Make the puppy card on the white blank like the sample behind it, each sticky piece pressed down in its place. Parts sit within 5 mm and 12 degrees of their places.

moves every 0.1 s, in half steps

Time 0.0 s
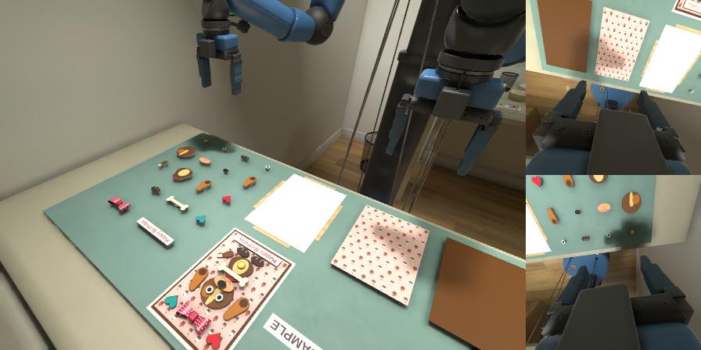C536 R474558426500600500417500556094e540524464 L568558341500600500417500556094e626519391

hold
B502499501
B506496502
B512491505
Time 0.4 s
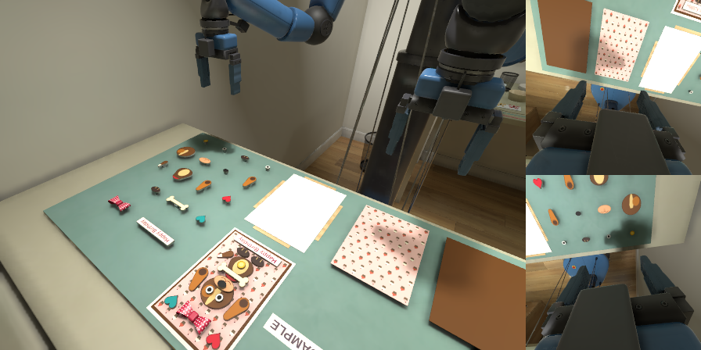C536 R473557425500600500417500556094e539524464 L567558340500600500417500556094e625519391

B517487507
B523483509
B527480510
B530478512
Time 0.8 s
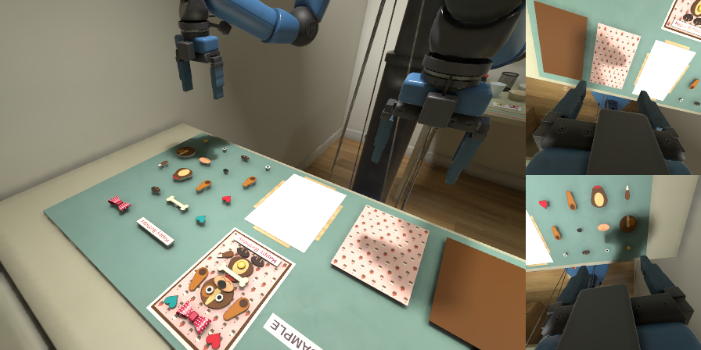C536 R461558416500600500415500553094e528524457 L558558334500600500416500553094e616519387

B531477513
B532477513
R503498500 B531477513
B530478513
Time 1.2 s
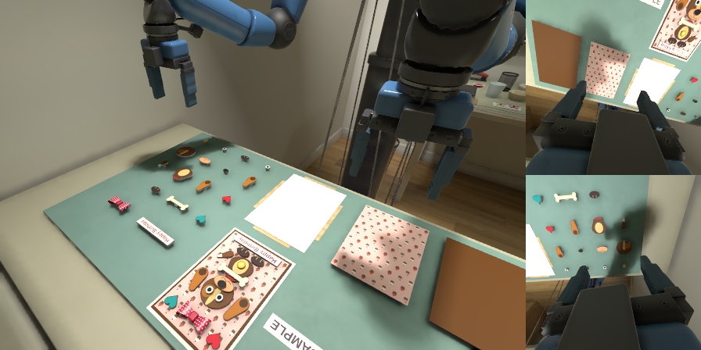C536 R449558405500600500414500550094e512524447 L548558326500600500414500550094e603519381

B527480512
L501498502 B524483510
B519486507
B514489505
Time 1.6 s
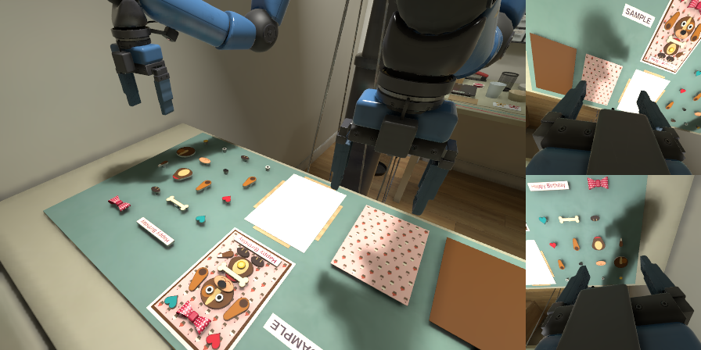C536 R437558394500600500412500547094e500524439 L539558318500600500412500548094e593519375

B509493504
hold
hold
R506498501500500500460 L505498504500500500460 B500500500
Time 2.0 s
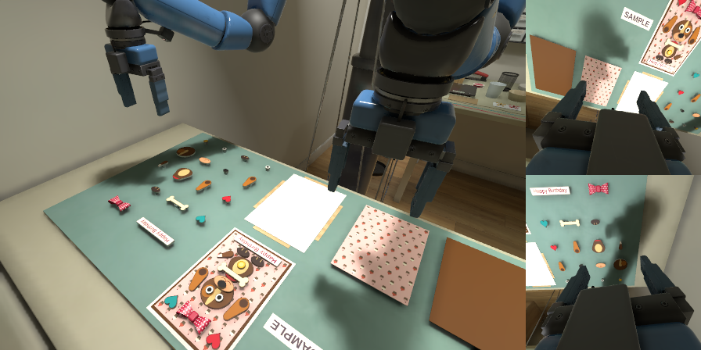C536 R436558393500600500412500547094e498524438 L539558318500600500412500547094e591519374

R518508494499500498460 L514500509500500500460
R532520483498500497460 L523506517500502500460
R553522470496502495500 L539510531500504500460
R572516460495502494500 L556514543500504500460
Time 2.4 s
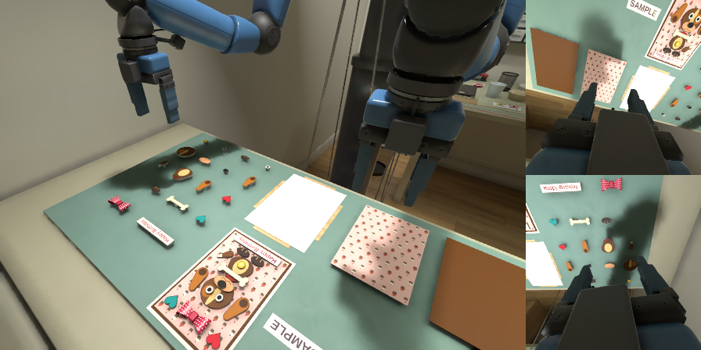C536 R445562388503600498412503548076e501526438 L545560323500600500413500549054e596523378

R596512452493502490460 L575522556500504500460
R613508444493504488460 L587528564500506500460
R618500440492504486461 L592528568500506500464
R618496440490504487500 L589522568500506500500
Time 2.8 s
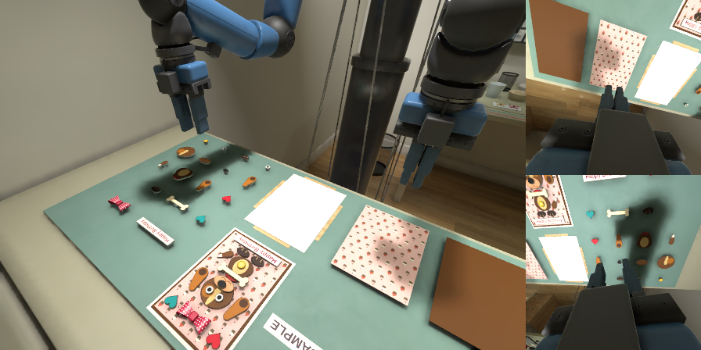C536 R469563375511599492414514549026e510528439 L564565337500600500415500552000e610530394

R617498439490504487500 L587516567500506500500
R615504437492502486500 L588512566502506499500
R615508437492502486500 L588514566502506499500
R617510439492504486500 L585516566500506500500
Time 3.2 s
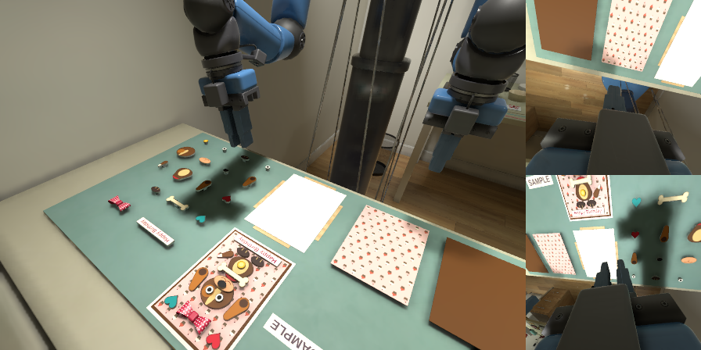C536 R495564362520597486417524550016e517529439 L583568351499600500417500556000e625532412

R617510439492504486500 L578516559500504500500
R615510440490504487500 L565516549500504500500
R614510438490504487500 L548512536
R615512437492502486500 L534508525500502497500
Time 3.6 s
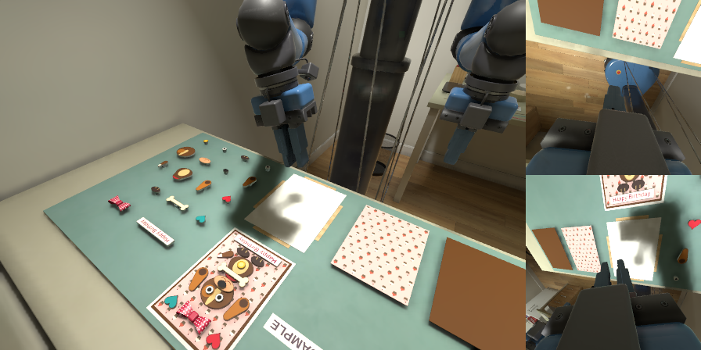C536 R521567348528594480421535551016e521529437 L597571361499600500419499558000e634529429

R614512435492502486500 L522506516500502497500
R614510435490504487500 L512504509
R615510437490504487500 L505500504
R615510437492504489500
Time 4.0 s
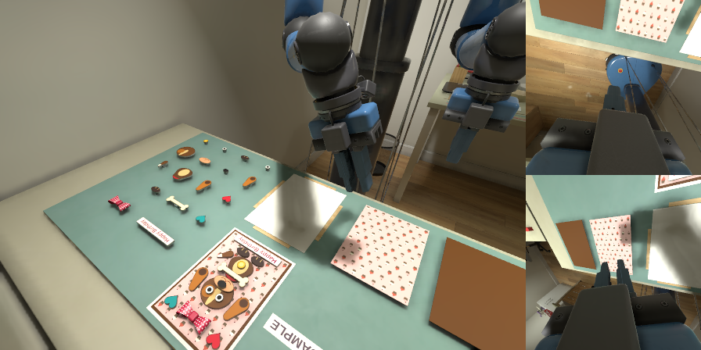C536 R546570335536590474426545550016e526527430 L599572363500600500419500559000e635528433

R615508437490504487500 L501500502
R614508438490502487500
R600508444492502489500
R584506451493504490500
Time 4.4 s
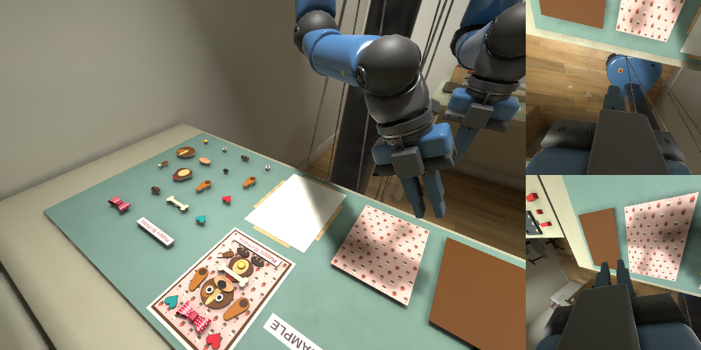C536 R570572322543585469431553549016e532524421 L599572363500600500419500559000e635528433

R563504464494502492500
R543502474496502495500
R528500484498502497500
R517498489498500497500
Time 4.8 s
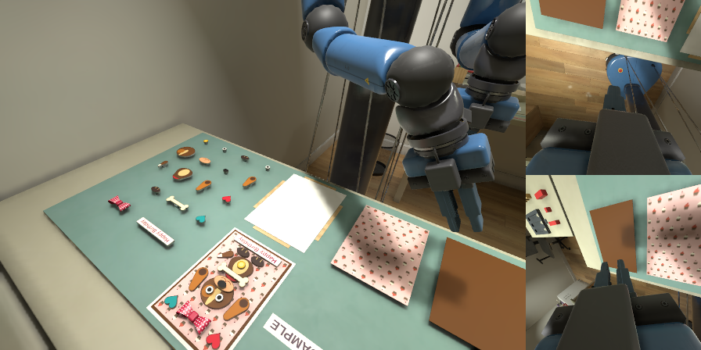C536 R579572318545582466434557549016e536521416 L599572363500600500419500559000e635528433

hold
R502500499
hold
hold
hold
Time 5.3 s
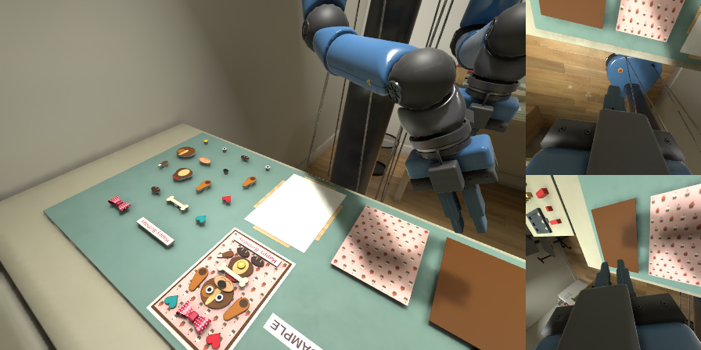C536 R579572317546582466434557549016e536520416 L599572363500600500419500559000e635528433

R500508500e500508500 L500508500e500508500
R500524500e500524500 L500524500e500524500
R500538500e500538500 L500538500e501538502
R499548498e500542500 L500548500e501542502
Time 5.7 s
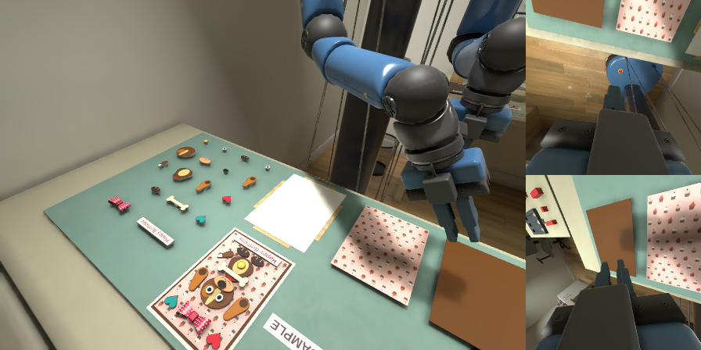C536 R579579317546582466434557548016e536525415 L599579363500600500419500559000e635532433

R499550498e500542500 L500550500e501542502
R500544500e500542500 L500544500e501540502
R500538500e500540500 L500540500e500540500
R500538500e500540500 L500540500e500540500
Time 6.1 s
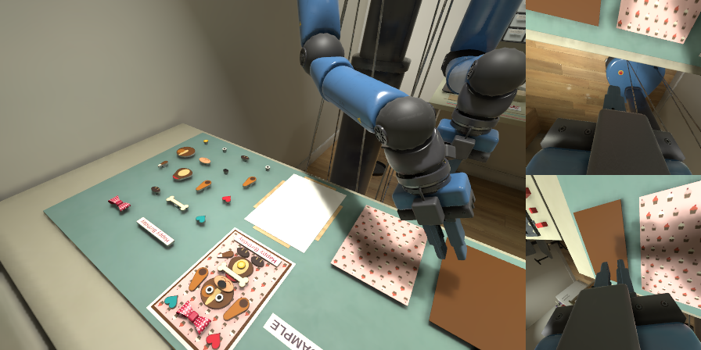C536 R579589317546582466434557548016e536534415 L599589363500600500419500559000e635541433

R500540500e500540500 L500540500e500540500
R500534500e501540502 L500532500e500540500
R500518500e500534503 L500518500e499534498
hold
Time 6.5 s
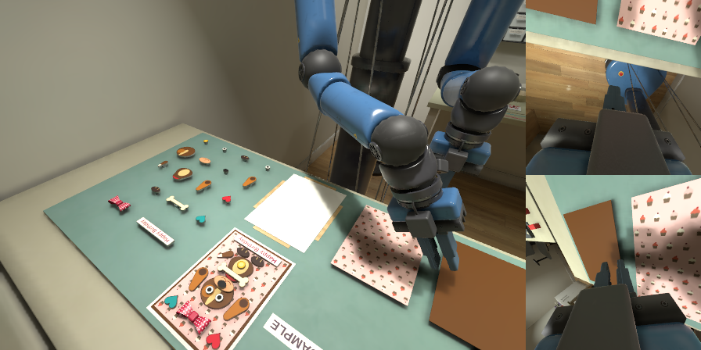C536 R579595317546582466434557548016e536543415 L599595363500600500419500559000e635550433

hold
hold
hold
hold
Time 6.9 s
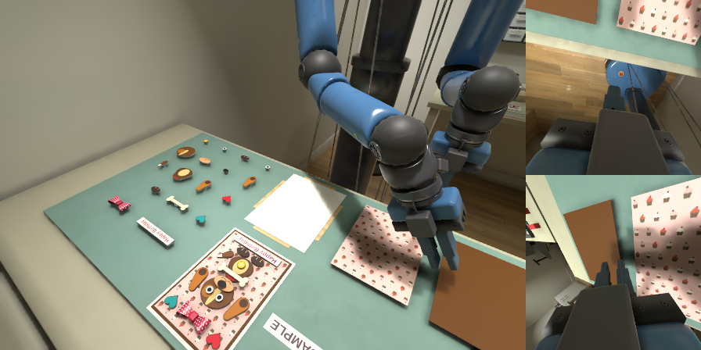C536 R579595317546582466434557548016e536543415 L599594363500600500419500559000e635550433

R500516500
R500528500500502500500
R500528500
R502522499
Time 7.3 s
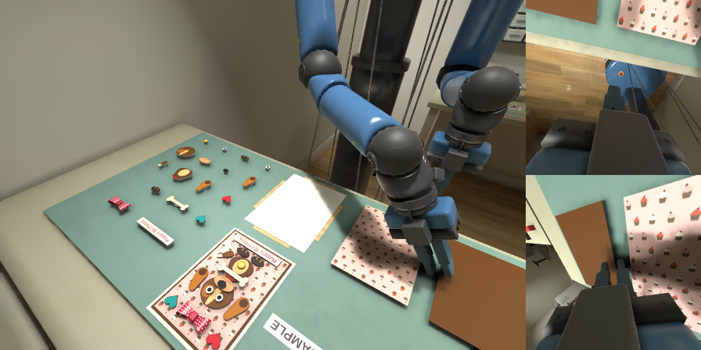C536 R579599317546582466434557549016e536543415 L599594363500600500419500559000e635550433

R506512495
R512502493
R514500489
R513496490
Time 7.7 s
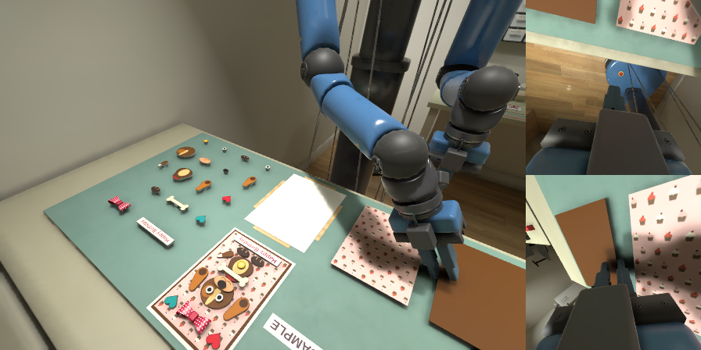C536 R581600316546582466434557549016e537541413 L599594363500600500419500559000e635550433

R511488492500500500500
R511478492
R513468490
R513468490500500500484
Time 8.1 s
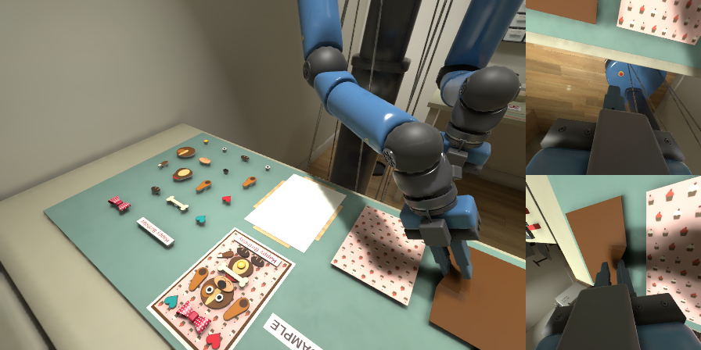C536 R584595314546582466434557549016e539540412 L599594363500600500419500559000e635550433

R508478494
hold
hold
hold
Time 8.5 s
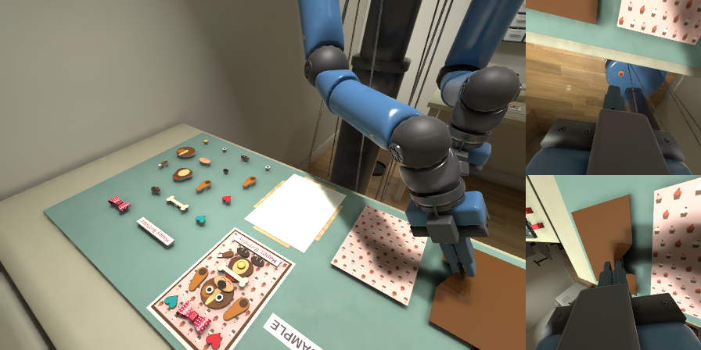C536 R584593313546582466434557549001e539540411 L599594363500600500419500559000e635550433

hold
hold
R500492500
R500486500
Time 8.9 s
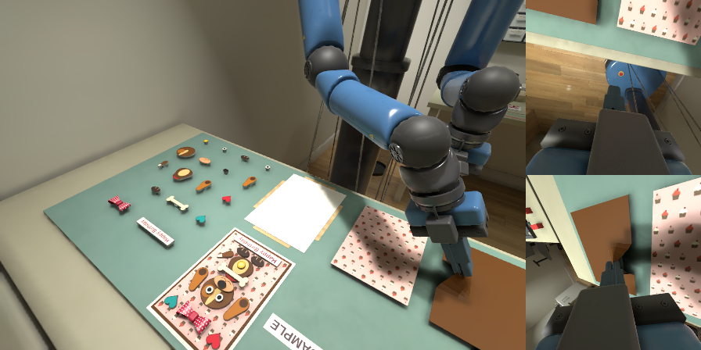C536 R584594313545583466434556549001e539540411 L599595363500600500419500559000e635550433

R500474500
R502460499
R505440494
R511444494
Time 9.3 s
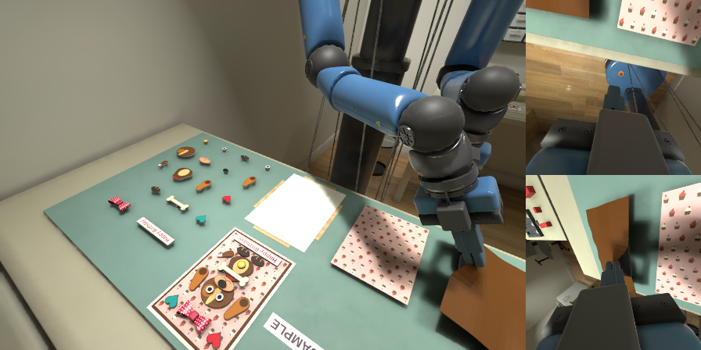C536 R585585312546582466434557549001e539539410 L599594363500600500419500559000e635550433

R524438482
R532436476
R532438476
R523444485
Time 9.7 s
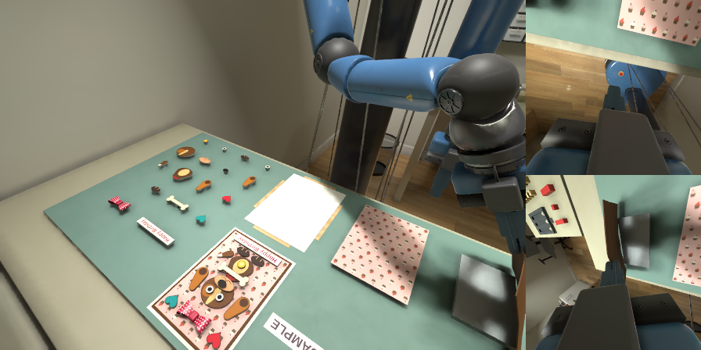C536 R592571307546582466434557549001e543535405 L599595363500600500419500559000e635550433

R490464510
R452486536
R422498557
R408500568
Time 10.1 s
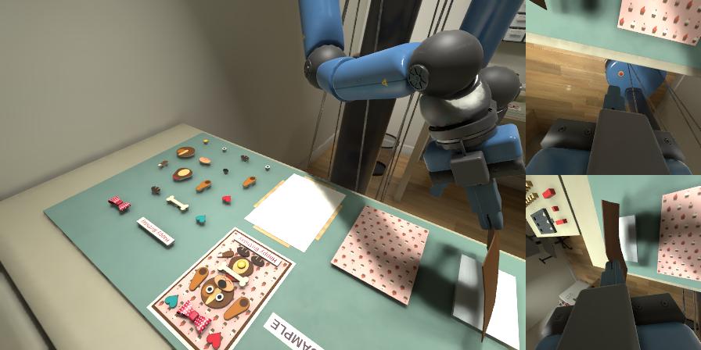C536 R580567316546582466434557549001e539539410 L599594363500600500419500559000e635550433

R403502574
R403502574
R405500573
R403500574
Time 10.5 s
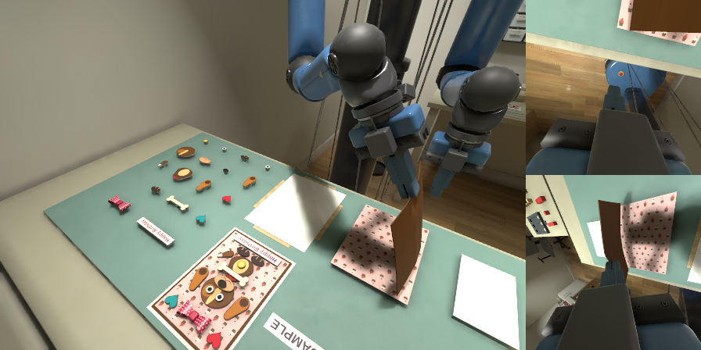C536 R559567332546582465434557549001e530548425 L599595363500600500419500559000e635550433

R403502574
R403502574
R401500575
R405500573500498500500
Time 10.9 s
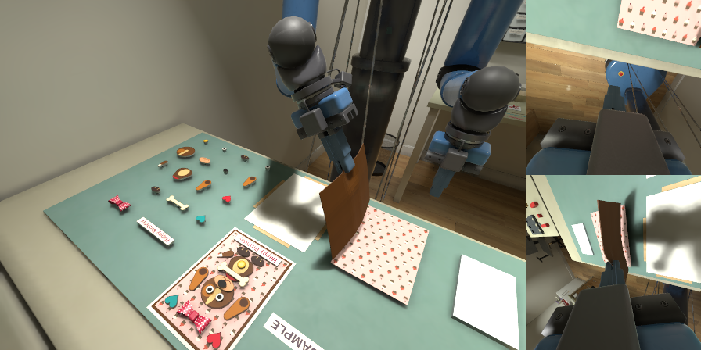C536 R537567349546582465434557549001e524552439 L599594363500600500419500559000e635550433

R416502564
R430502553
R451500538
R470502523
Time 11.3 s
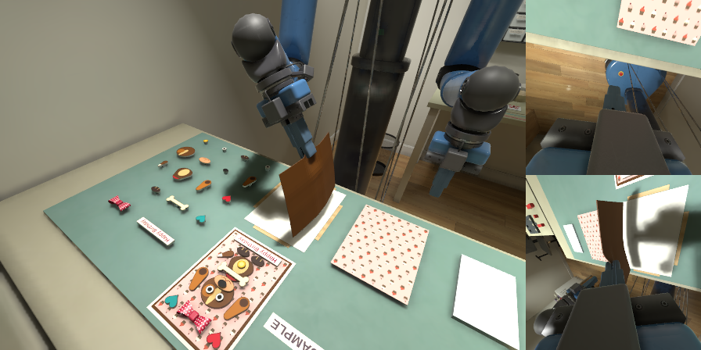C536 R524567359546582466434558548001e523553446 L599594363500600500419500559000e635550433

R484504509
R495506504
R498506501
hold
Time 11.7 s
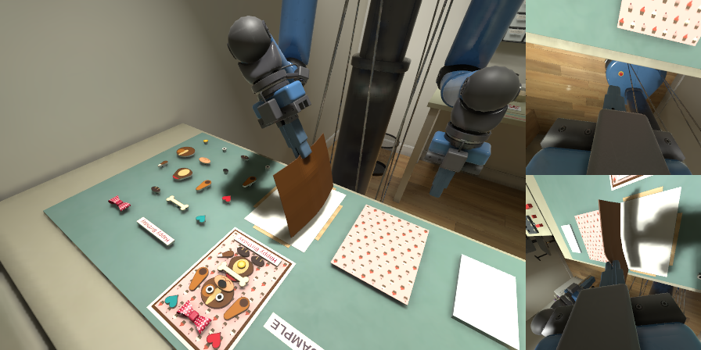C536 R522568360546582466434557548001e523554447 L599595363500600500419500559000e635550433

R500500500
hold
R500502500 L498500501
R500512503 L487500500501500502500
